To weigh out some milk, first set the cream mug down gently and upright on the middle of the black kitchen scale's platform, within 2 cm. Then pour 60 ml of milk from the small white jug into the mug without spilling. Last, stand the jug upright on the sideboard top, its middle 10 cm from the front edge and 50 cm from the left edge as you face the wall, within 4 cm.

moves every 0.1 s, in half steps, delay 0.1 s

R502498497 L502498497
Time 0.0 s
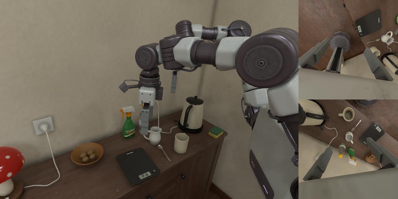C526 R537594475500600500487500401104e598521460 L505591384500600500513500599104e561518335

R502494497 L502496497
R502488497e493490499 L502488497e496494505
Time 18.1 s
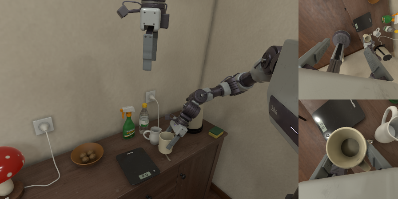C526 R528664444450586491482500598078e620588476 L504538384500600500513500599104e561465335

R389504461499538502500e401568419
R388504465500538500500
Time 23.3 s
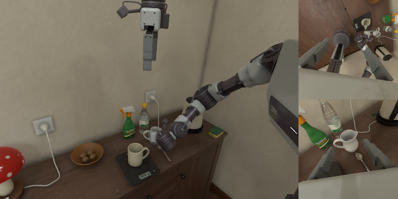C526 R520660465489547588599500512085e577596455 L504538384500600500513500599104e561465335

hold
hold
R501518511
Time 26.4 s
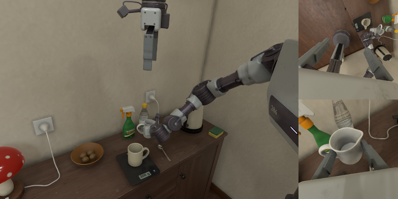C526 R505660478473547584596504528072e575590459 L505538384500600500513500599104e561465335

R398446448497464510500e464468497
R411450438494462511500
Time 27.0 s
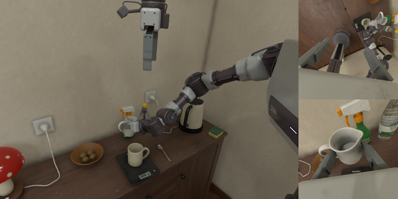C526 R478647462440547565578517560072e566580461 L504538384500600500513500599104e562464335

R485478406487462513500
R496482402486464512500
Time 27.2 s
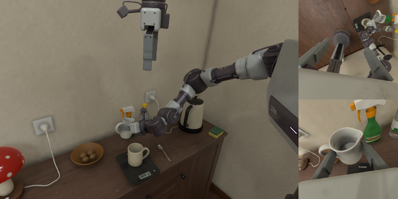C526 R475645453430546555569522568072e564576462 L504538384500600500513500599104e562464335

R506484398484464513500
R517488394483464512500
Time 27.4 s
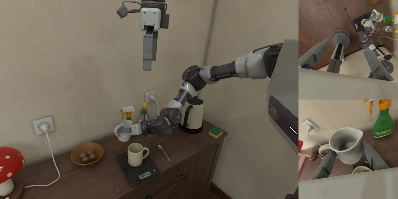C526 R474644444423545544559528575072e562572462 L504538384500600500513500599104e562464335

R524490392483464512500e491504488
R530494394483468509500e512530491
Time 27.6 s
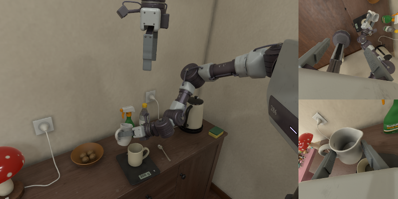C526 R475643435416544532549535580072e559570461 L504538384500600500513500599104e562464335

R531496402483470509500e525546494
R528494415485474509500e522538497
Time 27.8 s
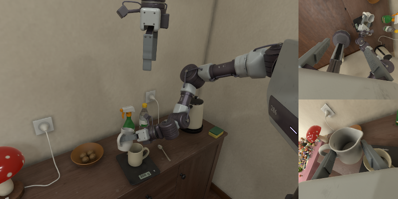C526 R478643424412543520539541583072e560572460 L504538384500600500513500599104e562464335

R526494431487478507500
R517494452491486505500
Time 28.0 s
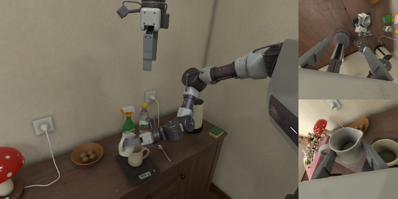C526 R481642416410542509530546584072e562576460 L504538384500600500513500599104e561464335

R510496475
hold
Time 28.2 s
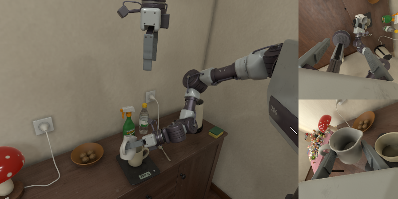C526 R482642411409541503525550583072e563577460 L505538384500600500513500599104e562465335

hold
hold
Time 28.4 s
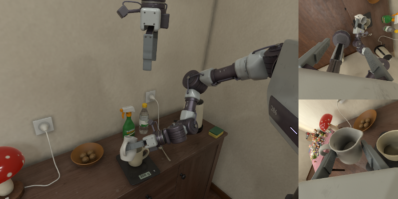C526 R483642410409540502524550583072e563577459 L504538384500600500513500599104e561465335

R504502501493500502500
R505508507486498504500
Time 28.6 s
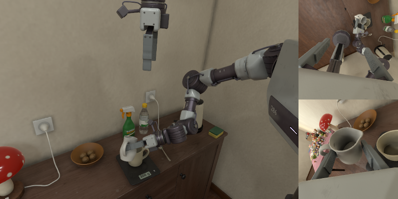C526 R483642410409540502524550583072e563577459 L504538384500600500513500599104e561465335

R507516511477498507500
R506520512470500509500
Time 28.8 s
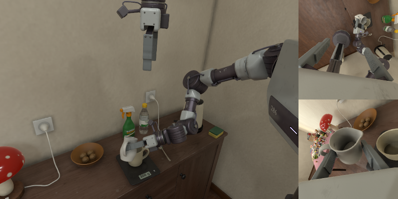C526 R483643411408540500523554581072e564578460 L504538384500600500513500599104e562465335

R507522513466500511500
R507520513464500510500
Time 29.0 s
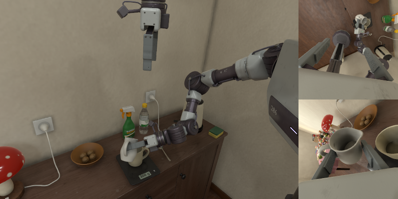C526 R483645412407537496521562576072e566580461 L504538384500600500513500599104e562465335

R507514513464500510500
R506508512467500510500
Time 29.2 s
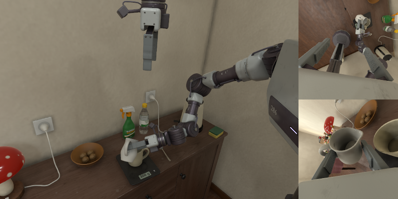C526 R483648413406533492519571568072e569582461 L504538384500600500513500599104e561465335

R505502509473500509500
R505498507477500507500
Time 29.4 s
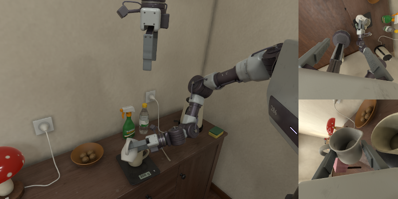C526 R484649415405529488517579559072e571584462 L504538384500600500513500599104e561465335

R505494504479502507500
R505492504477502507500e504508495
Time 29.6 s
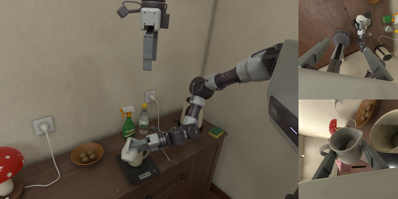C526 R484649416404526486515584552072e573586462 L504538384500600500513500599104e561465335

R505490504477500507500e505510494
R503492505477500507500e507510495
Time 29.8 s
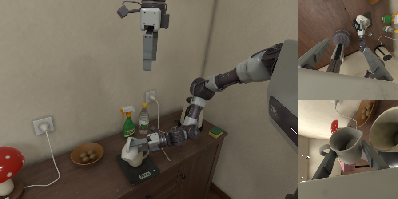C526 R484649416404523485513588546072e574587461 L504538384500600500513500599104e561465335

R503494505479500507500
R503494502479500507500
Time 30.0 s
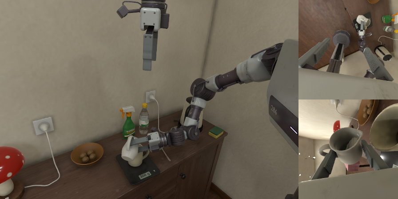C526 R484648417403519483511591539072e575588461 L504538384500600500513500599104e561464335

R503492502482500506500
R503494500486500504500
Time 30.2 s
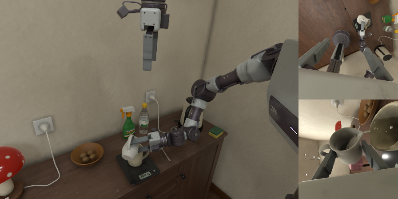C526 R484648418403516482509594533072e576589461 L504538384500600500513500599104e561465335

R503496500492500504500
hold
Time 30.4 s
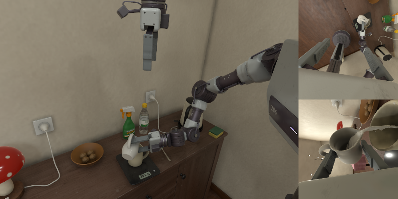C526 R485648418403514481508596528072e576590460 L504538384500600500513500599104e561465335

hold
R502496497
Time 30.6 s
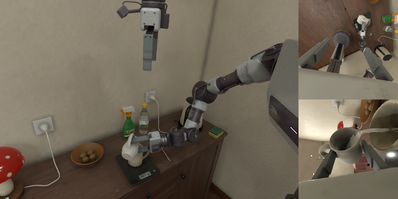C526 R485648418403513481507596526072e577590460 L504538384500600500513500599104e561465335

hold
hold
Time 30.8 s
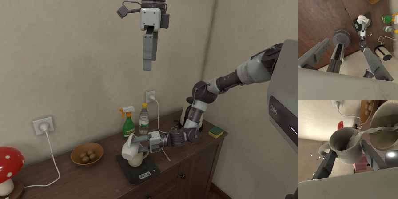C526 R484648418403513481507596526071e577590460 L504538384500600500513500599104e561465335

hold
R502496497
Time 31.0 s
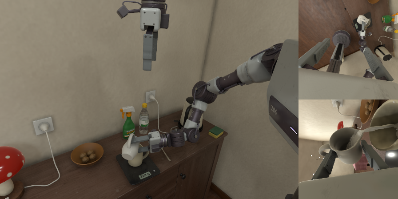C526 R485648418403513481507596526071e577590460 L504538384500600500513500599104e561465335

hold
hold
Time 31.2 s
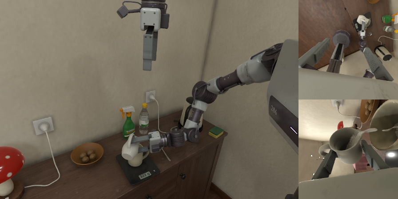C526 R485648418403513481507596526071e577590460 L504538384500600500513500599104e561465335

R502496497
R502496497499500502500
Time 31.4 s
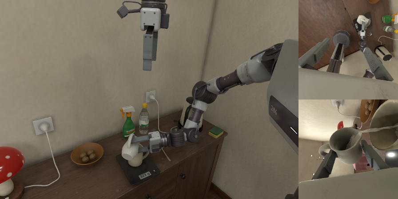C526 R485648418403513481507596526071e577590460 L504538384500600500513500599104e561465335

R504494498493500502500
R504492501488500503500
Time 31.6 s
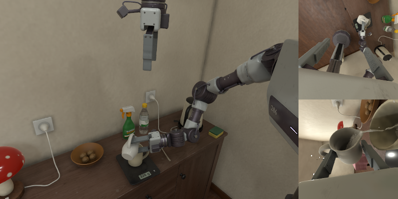C526 R485648418403513481507596526071e577591460 L504538384500600500513500599104e561465335

R504492501483500505500
R504492501483500505500
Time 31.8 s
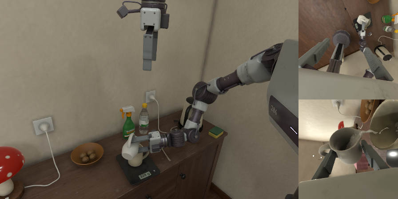C526 R485647418403511480507597523071e577591460 L504538384500600500513500599104e561465335

R503492500483500505500
R503490502483500505500
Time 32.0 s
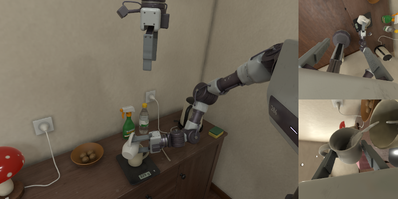C526 R485647418402509480505598517071e578592459 L504538384500600500513500599104e561465335

R503494502483500505500
R503494502485500506500
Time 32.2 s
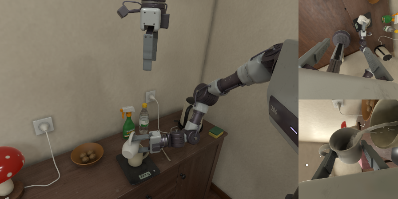C526 R485647419402506479504599512071e579593459 L504538384500600500513500599104e561465335

R503494500
hold
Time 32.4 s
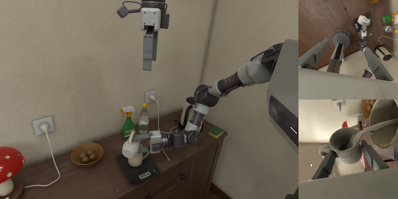C526 R485646419402504479502600506071e579594458 L504538384500600500513500599104e561465335

hold
hold
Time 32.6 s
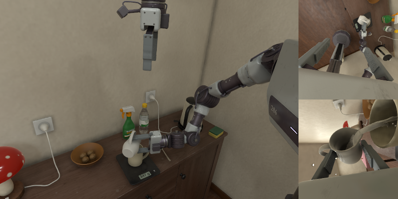C526 R485646419402503479502600505071e580595457 L504538384500600500513500599104e561465335

hold
hold
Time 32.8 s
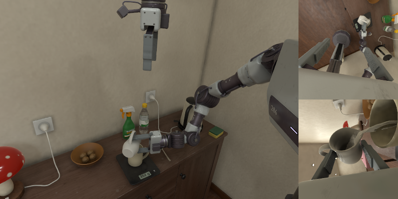C526 R485646419402503479502600505071e580595457 L504538384500600500513500599104e561465335

hold
hold
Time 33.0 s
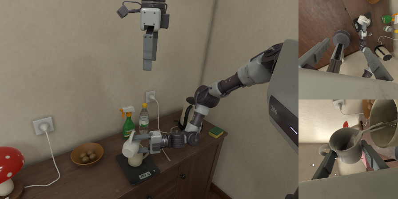C526 R485646419402503479502600505071e580595457 L504538384500600500513500599104e561465335

hold
hold
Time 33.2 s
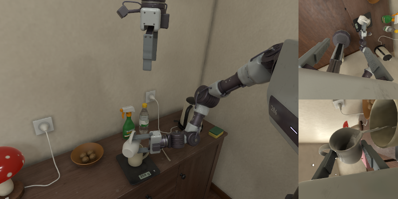C526 R485646419402503479502600505071e580595457 L504538384500600500513500599104e561465335

hold
R501498496508500499500
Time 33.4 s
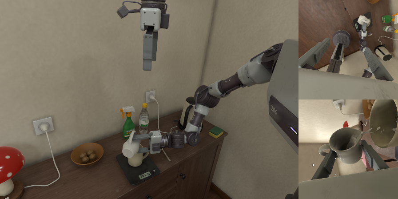C526 R485646419402503479502600505071e580595457 L504538384500600500513500599104e561465335

R501500493518500496500
R500502490526500493500
